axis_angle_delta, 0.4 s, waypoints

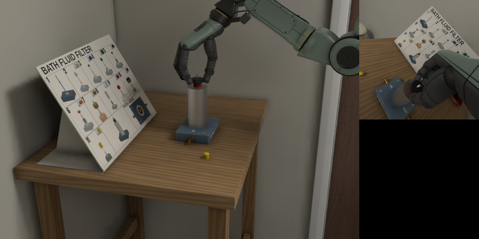R 661 36 174, 0 0 -100, 83 56 0, 29, tips 19 31 149, 27 80 150, 5 79 150, -16 78 145. Base. Camera 223 1148 522, 38 -85 -37, -92 -40 -2

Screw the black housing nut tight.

position: 0.0 -0.1 0.0; rotation: 0.00 0.00 -1.00 7.8; gripper: 2.4; thumb: 0.0 0.3 -0.1; index: 0.0 -0.3 0.0; middle: 0.0 -0.4 0.0; ring: 0.0 -0.5 0.0
base: 0.0 0.0 0.0
